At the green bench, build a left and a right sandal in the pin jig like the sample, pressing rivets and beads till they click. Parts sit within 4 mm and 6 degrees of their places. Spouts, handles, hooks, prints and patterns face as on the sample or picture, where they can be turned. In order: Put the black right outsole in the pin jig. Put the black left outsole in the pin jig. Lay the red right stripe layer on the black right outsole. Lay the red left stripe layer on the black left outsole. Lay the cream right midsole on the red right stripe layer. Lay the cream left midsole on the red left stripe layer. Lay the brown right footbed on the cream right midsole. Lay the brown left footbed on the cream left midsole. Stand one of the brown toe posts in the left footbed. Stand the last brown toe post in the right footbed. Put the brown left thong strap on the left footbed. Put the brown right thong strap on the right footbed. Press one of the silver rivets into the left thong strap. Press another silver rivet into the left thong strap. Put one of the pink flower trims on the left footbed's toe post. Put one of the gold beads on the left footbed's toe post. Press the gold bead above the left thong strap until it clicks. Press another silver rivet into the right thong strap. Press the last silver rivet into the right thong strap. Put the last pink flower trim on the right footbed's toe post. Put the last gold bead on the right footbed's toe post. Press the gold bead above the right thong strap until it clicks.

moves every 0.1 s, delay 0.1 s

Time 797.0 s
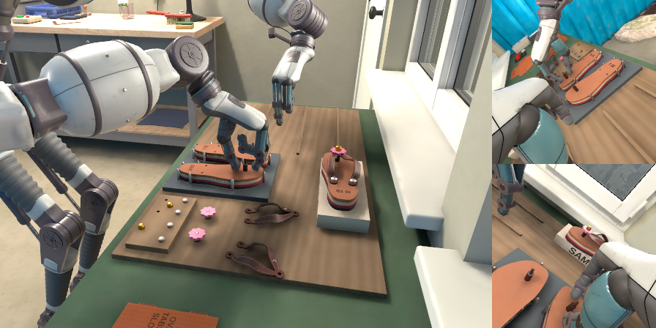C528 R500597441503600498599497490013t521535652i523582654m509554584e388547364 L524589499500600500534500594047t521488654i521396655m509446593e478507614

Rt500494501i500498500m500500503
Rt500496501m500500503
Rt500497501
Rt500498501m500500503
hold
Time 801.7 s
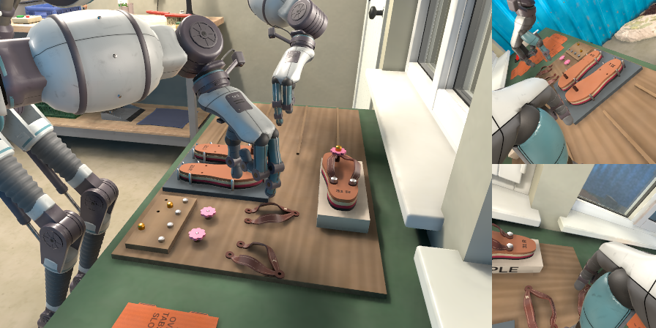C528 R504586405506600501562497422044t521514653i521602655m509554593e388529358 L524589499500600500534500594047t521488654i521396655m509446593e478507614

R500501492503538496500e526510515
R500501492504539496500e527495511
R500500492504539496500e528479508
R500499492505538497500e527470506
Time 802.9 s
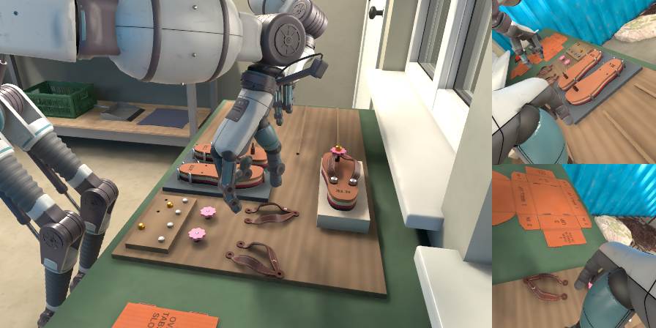C528 R505586394524597503415522452044t521514653i521602655m509554593e414509368 L524589499500600500534500594047t521488654i521396655m509446593e478507614

R501500492510537503500e506496504
R502499492509537504500e505503504
R502500492508537505500e504508504
R502500491507537505500
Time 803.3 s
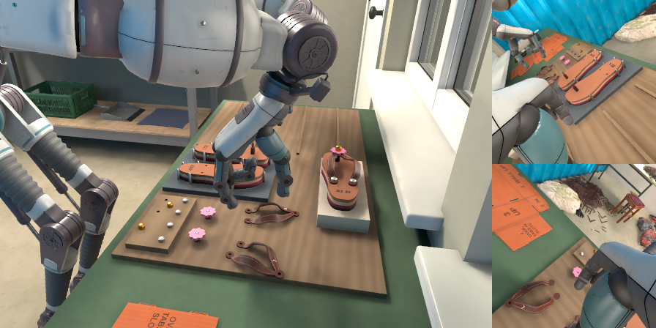C528 R505586392521598503402521498044t521514653i521602655m509554593e416508370 L524589499500600500534500594047t521488654i521396655m509446593e478507614

R502500492506537505500
R501501492506538506500
R502500492505538506500
R502500492504537506500
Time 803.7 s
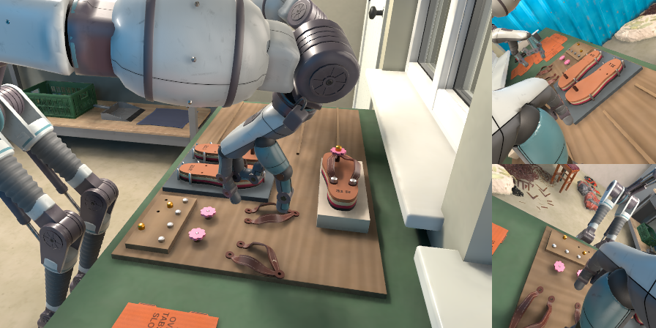C528 R506586388513599502419510557044t521514653i521602655m509554593e416513370 L524589499500600500534500594047t521488654i521396655m509446593e478507614

R502500493503537506500
R501500492503538506500
R501501491502538505500e481501488
R501501491501538504500e475502485
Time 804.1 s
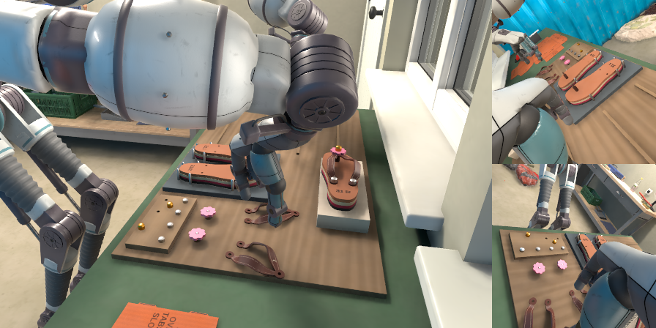C528 R506586385505600501454502589044t521514653i521602655m509554593e414515369 L524589499500600500534500594047t521488654i521396655m509446593e478507614

R501499492501538503500e471503483
R500500492501538502500e466504482
R501500492500538501500
R500503492500537500500
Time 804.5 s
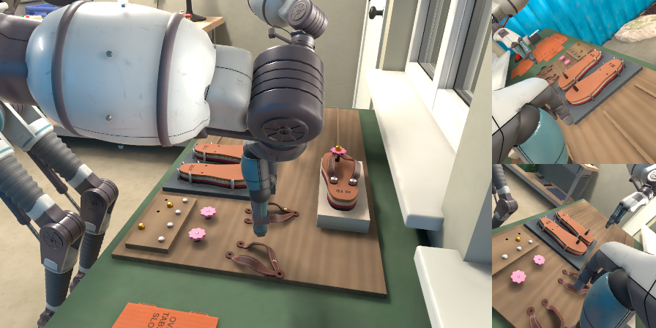C528 R507586382499600500507500600044t521514653i521602655m509554593e403516362 L524589499500600500534500594047t521488654i521396655m509446593e478507614

R500507493500535499500
R499518495500526499500
R500528497500517499500
R500529499500508499500
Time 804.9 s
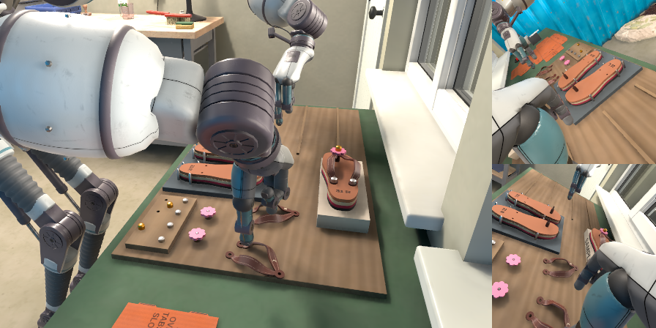C528 R507591379498600500549500587044t521514653i521602655m509554593e391516356 L524589499500600500534500594047t521488654i521396655m509446593e478507614

R500522499
R500510500
hold
hold
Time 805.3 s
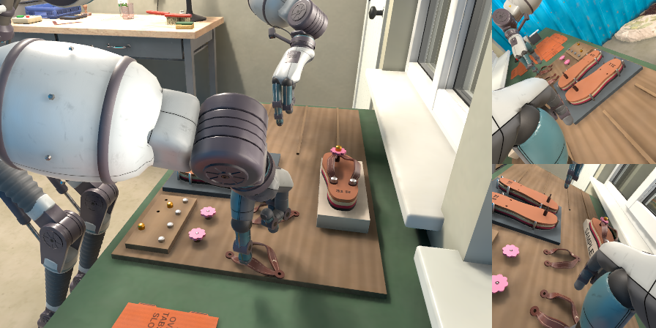C528 R507598379499600501553500585044t521514653i521602655m509554593e389520356 L524589499500600500534500594047t521488654i521396655m509446593e478507614

hold
R500501500
R499503500
R498504500500501500500
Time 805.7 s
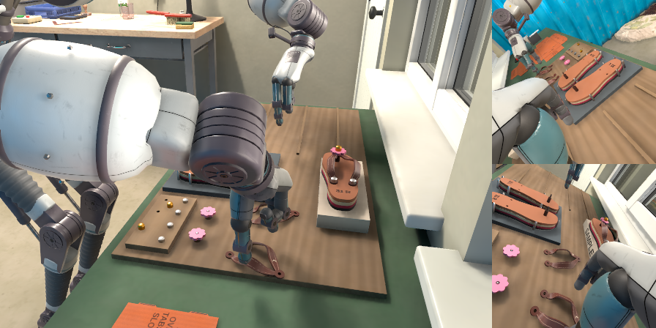C528 R507599379499600500553500585044t521514653i521602655m509554593e389520356 L524589499500600500534500594047t521488654i521396655m509446593e478507614

R497505500
R497505500
R499505500
R500505500
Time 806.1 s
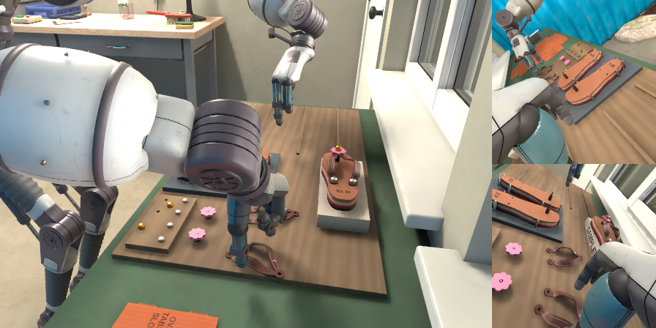C528 R506601379499600500554500584044t521514653i521602655m509554593e388520356 L524589499500600500534500594047t521488654i521396655m509446593e478507614

R500505500
R500505500
R500505500
R500506500
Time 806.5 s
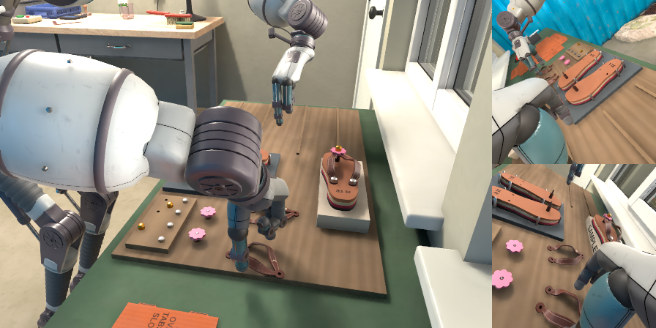C528 R506603379499600500554500584044t521514653i521602655m509554593e388521356 L524589499500600500534500594047t521488654i521396655m509446593e478507614

R500506500
R500505500
R500505500
R500505499
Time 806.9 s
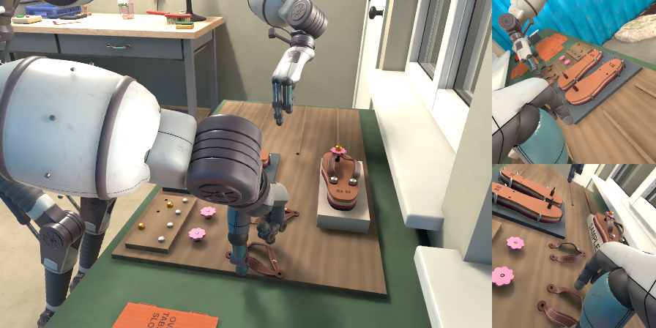C528 R506605379499600500554500584044t521514653i521602655m509554593e389522356 L524589499500600500534500594047t521488654i521396655m509446593e478507614

R500505500
R500505500
R500500500
hold
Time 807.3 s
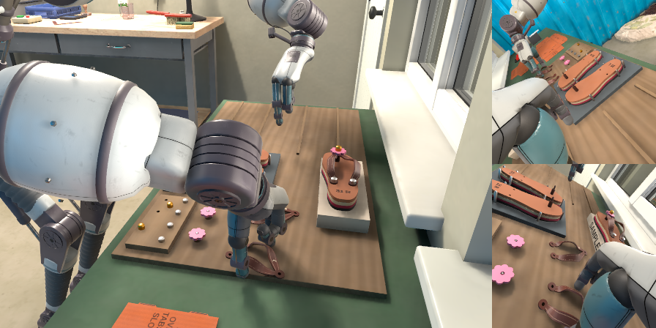C528 R506606379500600501554500584044t521514653i521602655m509554593e389523357 L524589499500600500534500594047t521488654i521396655m509446593e478507614

hold
hold
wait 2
R499501500499501499500
Rt500504500i500499500
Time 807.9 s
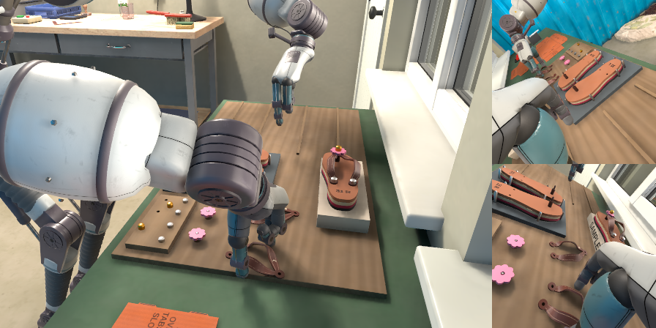C528 R506606379500600500554500584044t521514653i521602655m509554593e389523356 L524589499500600500534500594047t521488654i521396655m509446593e478507614

R499501499t500507500i500495500
Ri500495500
Ri500495500
Rt500499500i500499500
Rt501503500i501496500m500500499
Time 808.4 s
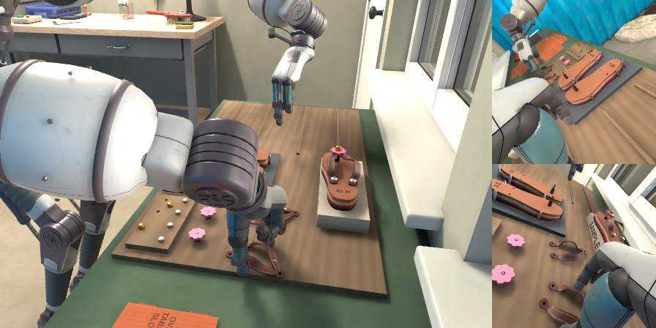C528 R506606378500600500554500584038t521518653i521600655m509554593e388523356 L524589499500600500534500594047t521488654i521396655m509446593e478507614

Rt501507499i501492499m500499496
hold
Rt500508499i501491499m500500496
Rm500500496
Rm500500496
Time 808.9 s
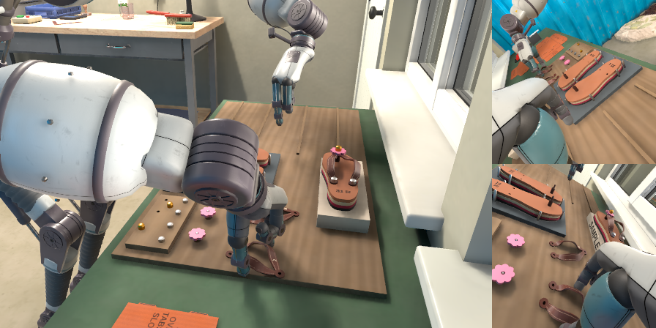C528 R506606378500600500554500584035t521520653i521599654m509554587e388523356 L524589499500600500534500594047t521488654i521396655m509446593e478507614

Rm500500496
Rm500500496
R500500500
R500495500m500500497
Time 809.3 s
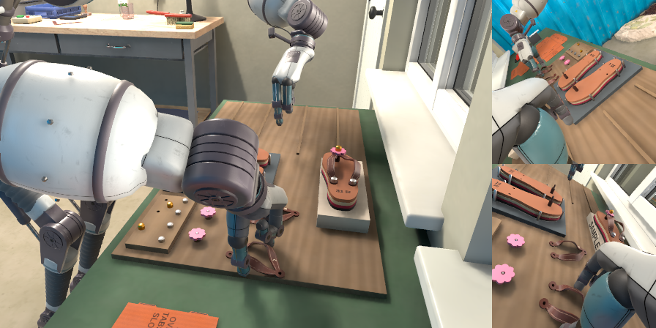C528 R506606378500600500554500584035t521520653i521599654m509554583e388523356 L524589499500600500534500594047t521488654i521396655m509446593e478507614

R500489500
R500479501m500501498
R499472503
R498467510500499500500m500502498
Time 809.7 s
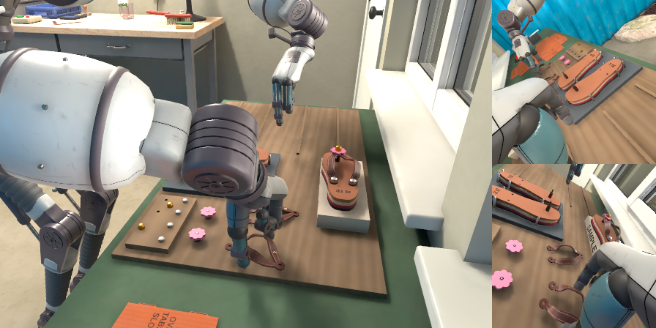C528 R506600379500600500554500584036t521520653i522598654m509554580e387521356 L524589498500600500534500594047t521488654i521396655m509446593e478507614

R497466519500498499500
R496471532499496498500
R494480542499494498500
R492490549500493498500
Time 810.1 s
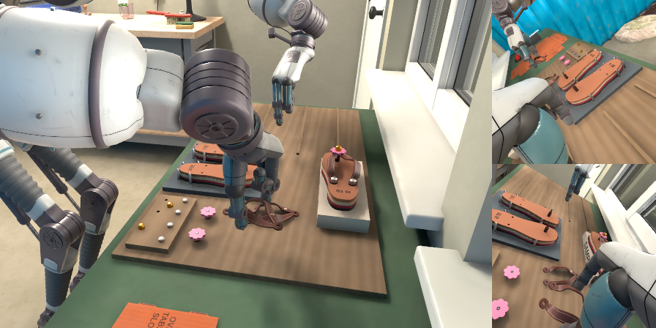C528 R504587391503600498550500587036t521520653i522598654m509556579e384515354 L524589499500600500534500594047t521488654i521396655m509446593e478507614

R492497552500494497500e501498500
R492501553500494497500e501498500
R492500553500493497500
R492500552499493497500
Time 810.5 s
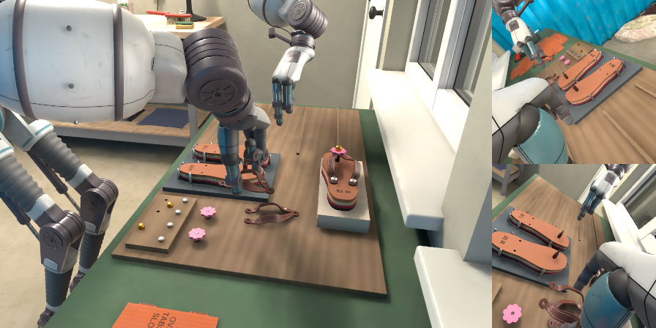C528 R501586410507600498543499590036t521520653i522598654m509556578e384515353 L524589499500600500534500594047t521488654i521396655m509446593e478507614

R492500552499493497500
R492501553499493497500
R492501553500493497500
R492500553500494498500e518499507
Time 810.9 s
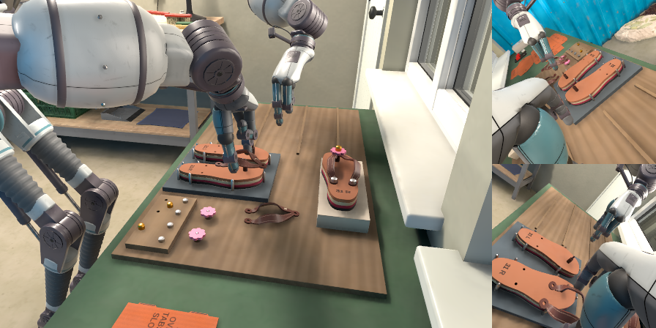C528 R497586432512599497533499594036t521520653i522598654m509556578e388516355 L524589499500600500534500594047t521488654i521396655m509446593e478507614

R492500552499494498500
R493500552499493497500
R492503551499493497500
R493505545499494497500
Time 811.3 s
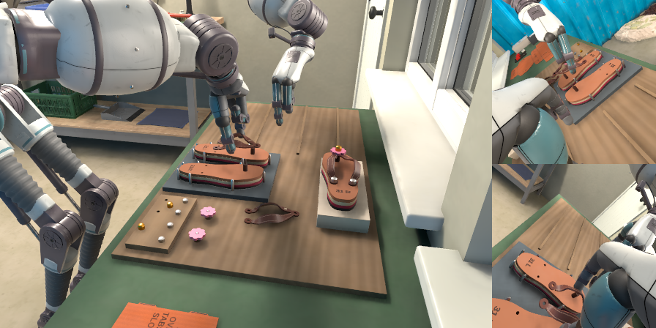C528 R494586454515599497524500597036t521520653i522598654m509556578e396516359 L524589499500600500534500594047t521488654i521396655m509446593e478507614

R494507537499496498500
R496510524500497499500
R498511513
R499508504e503501502
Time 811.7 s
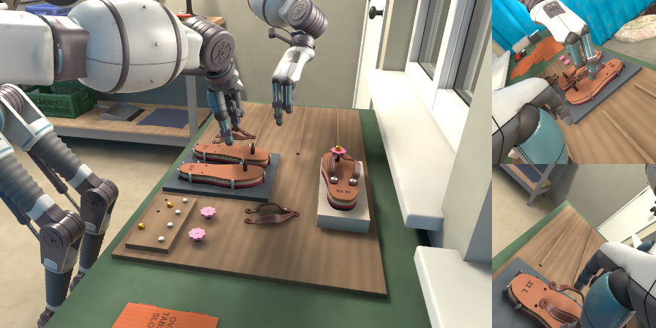C528 R492590467518598496519501598036t521520653i522598654m509556578e403519363 L524589499500600500534500594047t521488654i521396655m509446593e478507614

hold
hold
hold
R500503499
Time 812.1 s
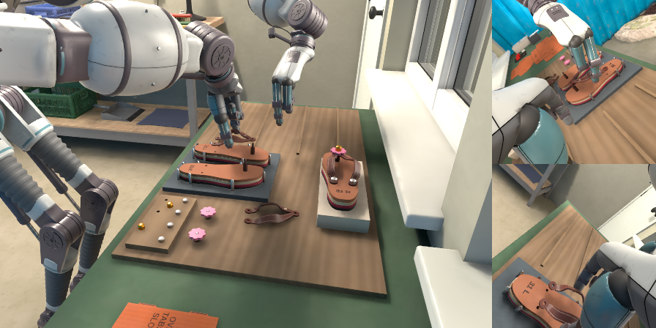C528 R492591468518598496519500598036t521520653i522598654m509556578e404519363 L524589499500600500534500594047t521488654i521396655m509446593e478507614

R500505499
R500507499499500499500
R500505500
R500503500
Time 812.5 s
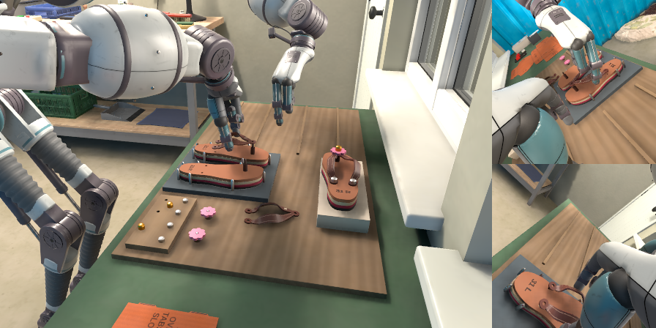C528 R492593467519598496519501598036t521520653i522598654m509556578e404520363 L524589499500600500534500594047t521488654i521396655m509446593e478507614

hold
hold
hold
R500498500500500501500
R500496500501500502500
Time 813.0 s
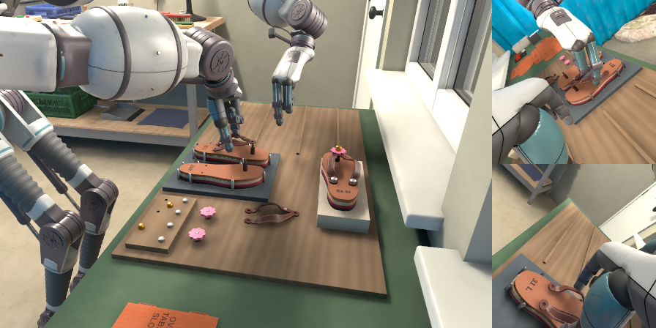C528 R492594467519598496519501598036t521520653i522598654m509556578e404520363 L524589499500600500534500594047t521488654i521396655m509446593e478507614

R501496500501500503500
R501498500500500503500
R501499500500500504500
R501499500501501504500
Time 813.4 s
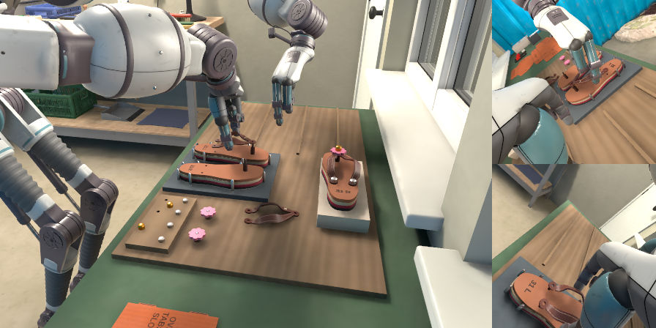C528 R492592467516599496519501598036t521520653i522598654m509556578e405519364 L524589499500600500534500594047t521488654i521396655m509446593e478507614

R501500500501501503500
R500501500500500502500
R500503500500500502500
R500505500
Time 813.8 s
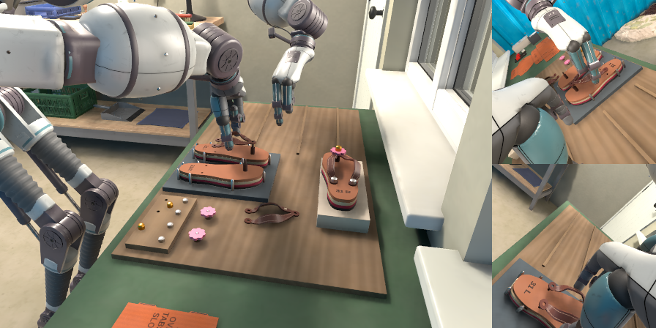C528 R492592467511599497519501598036t521520653i522598654m509556578e406520365 L524589499500600500534500594047t521488654i521396655m509446593e478507614

hold
hold
hold
R500498500
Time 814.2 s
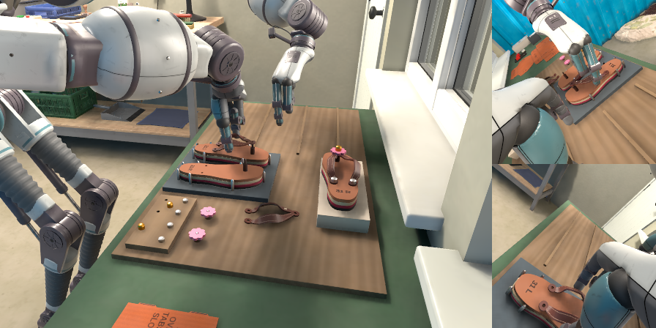C528 R492594467510599497519501598036t521520653i522598654m509556578e406520365 L524589499500600500534500594047t521488654i521396655m509446593e478507614

R501496500500500501500
R501496500501500503500
R502497500501500503500
R501499500500500503500
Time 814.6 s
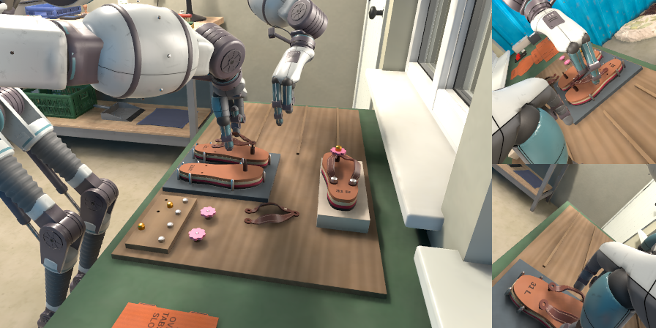C528 R492592467508600498519501598036t521520653i522598654m509556578e407520365 L524589499500600500534500594047t521488654i521396655m509446593e478507614

R501499500500500503500
R501500500501500504500
R501501499t502508500
R501504500
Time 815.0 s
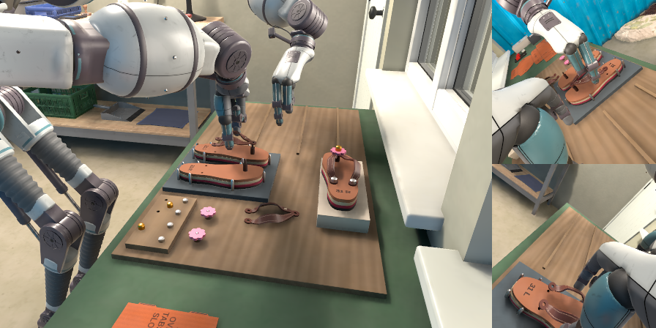C528 R492592467503600498519501598036t521520653i522598654m509556578e409520366 L524589499500600500534500594047t521488654i521396655m509446593e478507614

R500505500
hold
R500501500
hold
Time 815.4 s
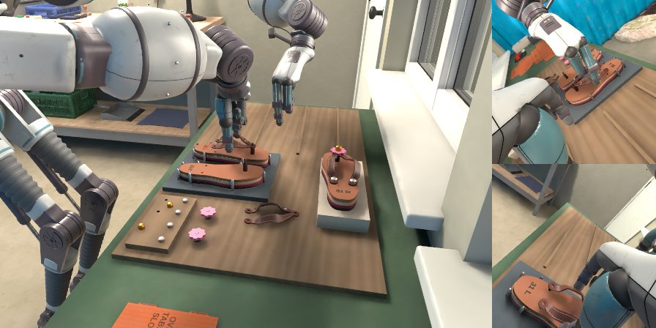C528 R492594467503600498519501598036t522520654i522598654m509556578e409521366 L524589499500600500534500594047t521488654i521396655m509446593e478507614

hold
R500498500500500501500
R500495500500500502500t499508499
R501495500500500503500
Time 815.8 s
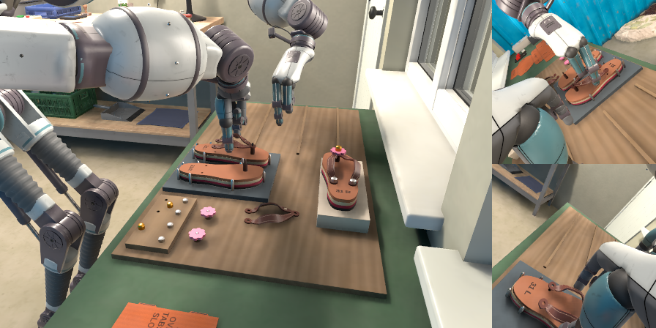C528 R492593467502600498519501598036t523520654i522598654m509556578e409521367 L524589499500600500534500594047t521488654i521396655m509446593e478507614

R501498500500500504500
R501499499500500504500
R500499499501500504500
R500500499501500503500
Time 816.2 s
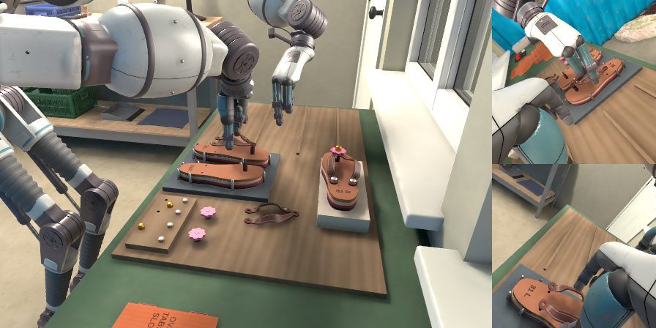C528 R492592467497600498519502598036t522520654i522598654m509556578e411520368 L524589499500600500534500594047t521488654i521396655m509446593e478507614

R500502500500500503500
R501503500
R501505500
hold
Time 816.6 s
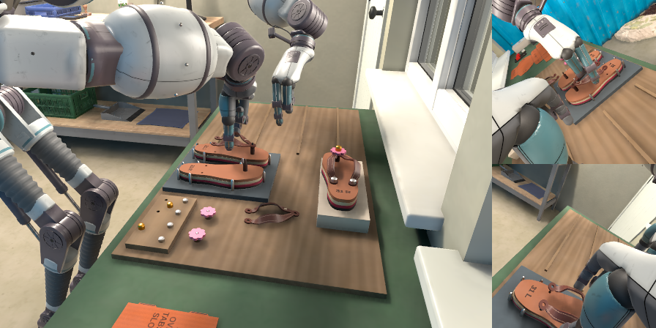C528 R492592467493600499519502598036t521520653i522598654m509556578e412521368 L524589499500600500534500594047t521488654i521396655m509446593e478507614

hold
hold
hold
R500504500500502500500
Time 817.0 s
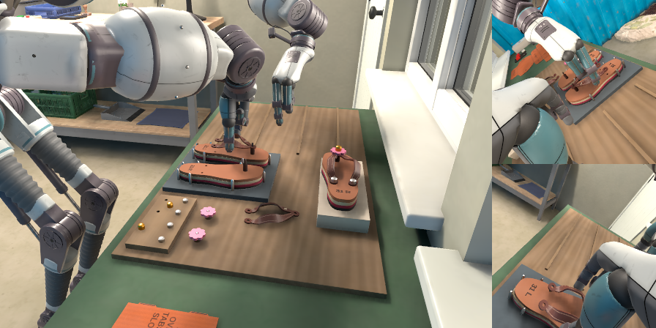C528 R492593467493600499519502598036t521520653i522598654m509556578e412521369 L524589499500600500534500594047t521488654i521396655m509446593e478507614

R500507501
R500506501
hold
hold
